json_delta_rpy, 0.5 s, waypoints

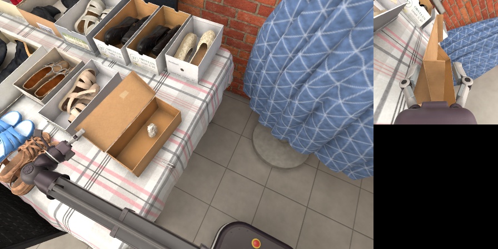R 202 882 172, 98 -15 -11, 0 -57 82, 54. Camera 100 374 883, 38 23 -90, 46 -89 -3

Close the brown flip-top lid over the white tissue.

{"arm": {"position": {"x": 0.4, "y": 0.5, "z": -0.2}, "grip": 0.39}}
